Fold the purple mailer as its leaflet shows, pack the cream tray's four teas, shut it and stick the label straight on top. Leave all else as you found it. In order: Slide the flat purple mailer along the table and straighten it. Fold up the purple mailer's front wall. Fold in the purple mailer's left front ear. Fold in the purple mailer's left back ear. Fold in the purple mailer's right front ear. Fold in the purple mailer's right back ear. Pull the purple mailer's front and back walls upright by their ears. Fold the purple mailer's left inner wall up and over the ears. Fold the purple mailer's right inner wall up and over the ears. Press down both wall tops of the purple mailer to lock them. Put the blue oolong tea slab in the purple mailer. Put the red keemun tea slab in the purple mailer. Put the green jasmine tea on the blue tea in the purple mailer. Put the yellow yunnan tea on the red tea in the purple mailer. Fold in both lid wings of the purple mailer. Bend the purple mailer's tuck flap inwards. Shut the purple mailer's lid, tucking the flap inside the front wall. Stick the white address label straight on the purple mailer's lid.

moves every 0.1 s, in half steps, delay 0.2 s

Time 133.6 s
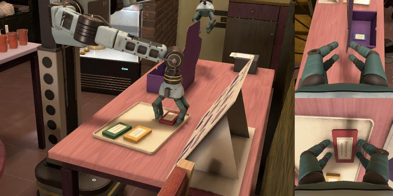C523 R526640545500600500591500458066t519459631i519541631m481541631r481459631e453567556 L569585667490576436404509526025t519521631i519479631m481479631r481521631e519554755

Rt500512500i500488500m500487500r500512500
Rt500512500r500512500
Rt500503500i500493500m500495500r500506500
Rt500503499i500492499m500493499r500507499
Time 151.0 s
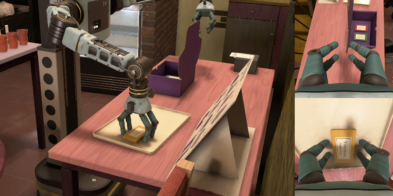C523 R498641512500600500585500447071t519456631i519544631m481543631r481457631e432566548 L569585667490576436404509526025t519521631i519479631m481479631r481521631e519554755

Rt500512500i500488500m500488500
R497500501t500511500i500489500m500489500r500511500
Rt500503499i500495499m500495499r500505499
Rt500504499i500493499m500493499r500506499
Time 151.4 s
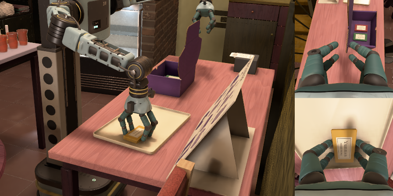C523 R498640512500600500585500447052t519466631i519534631m481534631r481466631e432566548 L569585667490576436404509526025t519521631i519479631m481479631r481521631e519554755

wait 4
R499472502
R498444503500498500500
R500424507500484500500
R500424517499464502500
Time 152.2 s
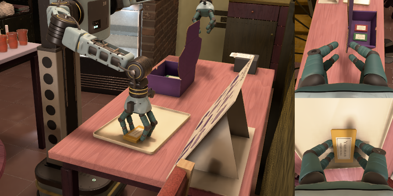C523 R498640512500600500585500447049t519467631i519533631m481533631r481467631e432566548 L569586667490576436404509526025t519521631i519479631m481479631r481521631e519554755

R504436544499436502500
R508448576500414500500
R517456616500400500500e480478498
R521462649500396500500
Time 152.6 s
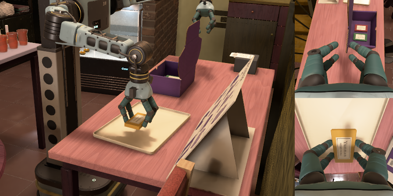C523 R498628515500600499593500463049t519467631i519533631m481533631r481467631e429562547 L569585667490576436404509526025t519521631i519479631m481479631r481521631e519554755

R528466677502394501500
R533470698501394503500
R539474710501394503500e551482511
R544480713502394501500e578478520
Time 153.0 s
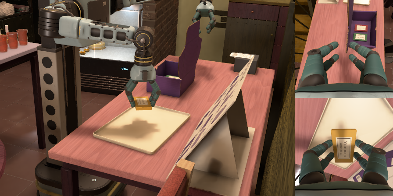C523 R502621537501600499598499522049t519467631i519533631m481533631r481467631e425559547 L569585667490576436404509526025t519521631i519479631m481479631r481521631e519554755

R548486708503396502500e596476530
R552490699503400502500
R563496690502426501500
R572500681503458499500e633494575
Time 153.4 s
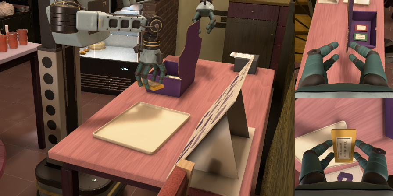C523 R509617573500600498566501575049t519467631i519533631m481533631r481467631e436556549 L569586667490576436404509526025t519521631i519479631m481479631r481521631e519554755

R577506673503482499500e630498590
R576510660e619502599
R563534634e596514593
R544560601
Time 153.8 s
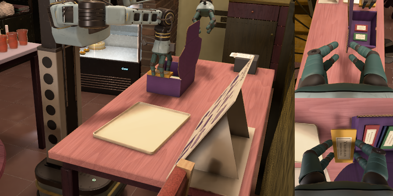C523 R520617604500600498538502593049t519467631i519533631m481533631r481467631e458554561 L569585667490576436404509526025t519521631i519479631m481479631r481521631e519554755

R524588560
R509600528
R502586508
R499560502t500502500i500496500m500496500r500504500
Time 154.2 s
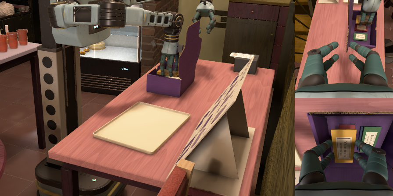C523 R529625623499600498537502593049t519467631i519533631m481533631r481467631e471557575 L569586668490576436404509525025t519521631i519479631m481479631r481521631e519554755

R497532501t500501500i500499500m500499500r500501500
Rt500499500i500501500m500501500r500499500
R497502501t500497500i500503500m500503500r500497500
Rt500496500i500504500m500504500r500496500
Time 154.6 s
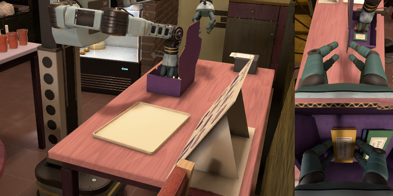C523 R530637624500600499537501593050t519467631i519533631m481533631r481467631e473564576 L569586667490576436404509526025t519521631i519479631m481479631r481521631e519554755

hold
Rm500503500
Rt500499500
Rt500499500i500501500
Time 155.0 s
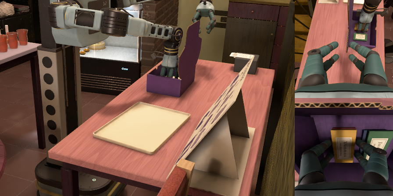C523 R530638624500600499537501593057t519463631i519536631m481536631r481463631e473564576 L569586668490576436404509526025t519521631i519479631m481479631r481521631e519554755

hold
R497492501
R497460501e498480499
R497424498e493458495
R493396485500502500500
R484386470502506501500
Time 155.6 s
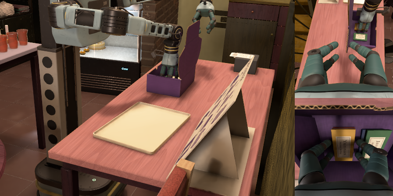C523 R530634624500600499537500593059t519462631i519537631m481538631r481463631e473563576 L569586668490576436404509526025t519521631i519479631m481479631r481521631e519554755

R464382451510522502500
R444384434522540503500
R427388423528554505500e400470413
R422394416531560504500t500506500i500494500m500494500r500506500
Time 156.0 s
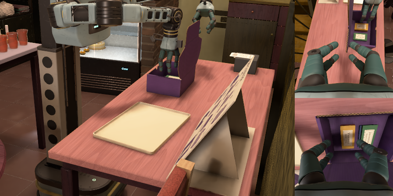C523 R527615619500600502544498590059t519462631i519537631m481538631r481463631e468554572 L569586668490576436404509526025t519521631i519479631m481479631r481521631e519554755

R434400416537570506500t500512500i500488500m500488500r500512500
R452408418541580507500t500512500i500488500m500488500r500512500
R470416421545588509500t500512500i500488500m500488500r500512500
R482424424548592509500t500503499i500495499m500495499r500504499e412508466
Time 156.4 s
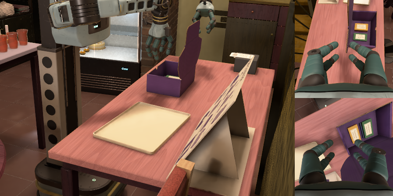C523 R515597605503598522573483566045t519470631i519531631m481531631r481469631e450550557 L569585667490576436404509526025t519521631i519479631m481479631r481521631e519554755

R492438434548592509500t500505499i500492498m500492498r500508498e419510473
R507454444549590507500t500501500i500498500m500498500r500502500e433512480
R543480449544582506500t500504500i500494499m500494499r500506499
R579504450537572506500t500499501i500500501m500500501r500500501
